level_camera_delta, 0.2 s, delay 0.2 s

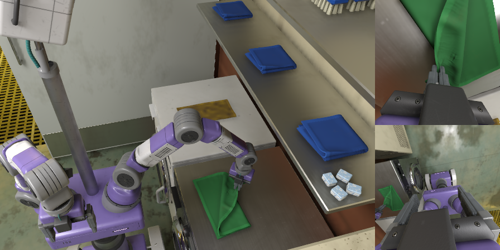R -301 789 410, 0 100 0, -97 0 -25, 94. L 215 1191 825, -5 100 3, -91 -6 41, 6. Camera 2091, 0 70 71, 100 0 0

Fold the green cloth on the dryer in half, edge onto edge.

R500500500 L449466508499469498494
